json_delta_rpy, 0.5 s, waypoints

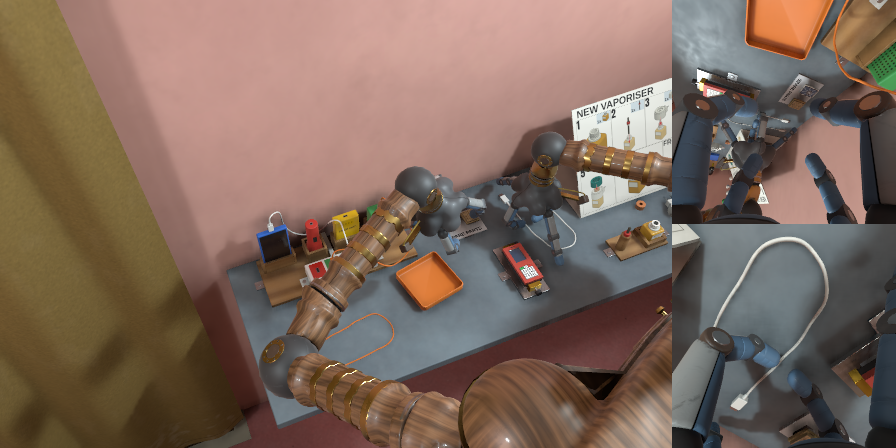R 640 -387 16, 0 0 -100, 15 99 0, 20, tips 0 -20 163, 143 0 160, 0 20 163, -146 0 158. L 652 -122 209, 15 -48 -86, 49 80 -36, 90, tips 0 55 178, 55 0 179, 0 -55 178, -55 0 179. Base. Camera -44 514 1425, 54 -27 -80, -51 -86 -6

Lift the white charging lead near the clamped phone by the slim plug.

{"right": {"position": {"x": -0.2, "y": 0.1, "z": -18.5}, "thumb": {"thumb_x": 0.0, "thumb_y": -0.4, "thumb_z": -0.4}, "index": {"index_x": 3.8, "index_y": 0.0, "index_z": -3.5}, "middle": {"middle_x": 0.0, "middle_y": 0.1, "middle_z": -0.5}, "ring": {"ring_x": -0.1, "ring_y": 0.0, "ring_z": -0.1}}, "left": {"position": {"x": 0.1, "y": -0.1, "z": 0.0}, "thumb": {"thumb_x": 0.0, "thumb_y": -0.3, "thumb_z": 0.0}, "index": {"index_x": -0.2, "index_y": 0.0, "index_z": -0.1}, "middle": {"middle_x": 0.0, "middle_y": 0.7, "middle_z": -0.1}, "ring": {"ring_x": 0.7, "ring_y": 0.0, "ring_z": -0.1}}, "base": {"forward": 0.1, "left": 0.0, "turn_left": 0.0}}
